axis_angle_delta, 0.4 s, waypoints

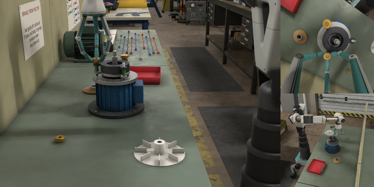R 564 -168 184, 0 0 -100, 0 100 0, 26, tips 0 -20 200, 16 11 200, -16 9 199. Base. Camera 428 1027 466, -1 -95 -32, -100 1 -1

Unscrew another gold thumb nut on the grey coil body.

position: 0.0 -0.1 0.0; rotation: -0.01 0.00 1.00 65.1; gripper: 0.9; thumb: 0.0 0.9 -0.3; index: -1.2 -0.8 -0.4; middle: 1.1 -0.6 -0.3
base: 0.0 0.0 0.0
